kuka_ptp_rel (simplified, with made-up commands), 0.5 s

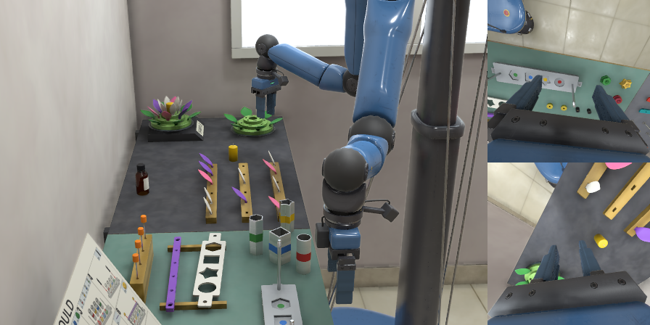R joints 32 -9 118 0 -108 13, 334 -372 978, 2 -1 -100, 71 71 1, 38. L joints 70 28 80 0 -108 -70, 255 699 1029, 0 0 -100, 0 100 0, 94. Torso joints 831. Base. Camera 446 1746 1729, -2 -92 -40, -100 2 -1

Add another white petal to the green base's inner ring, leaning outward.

R: PTP_REL {A1 -19.69, A2 -5.92, A3 -1.17, A4 0.51, A5 5.16, A6 -17.25}
L: PTP_REL {A1 -0.05, A2 -0.02, A3 0.04, A4 -0.02, A5 -0.02, A6 0.04}
